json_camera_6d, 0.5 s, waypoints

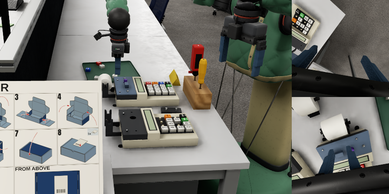R -114 -110 1580, -5 91 42, -2 -42 91, 30. L 249 -88 1050, -5 90 43, 55 38 -74, 110. Base. Camera 711, 5 -90 -43
{"right": {"position": [-0.114, -0.110, 1.580], "rotation": [-0.998, -0.037, -0.041, -0.022, -0.423, 0.906], "gripper": 0.030}, "left": {"position": [0.249, -0.088, 1.050], "rotation": [0.836, -0.197, 0.512, 0.546, 0.384, -0.745], "gripper": 0.110}, "base": [0.000, 0.000, 0.000]}

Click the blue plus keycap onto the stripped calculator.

{"right": {"position": [-0.214, -0.189, 1.736], "rotation": [-0.998, -0.062, 0.014, 0.039, -0.425, 0.904], "gripper": 0.030}, "left": {"position": [0.249, -0.088, 1.050], "rotation": [0.836, -0.196, 0.512, 0.546, 0.383, -0.745], "gripper": 0.110}, "base": [0.000, 0.000, 0.000]}
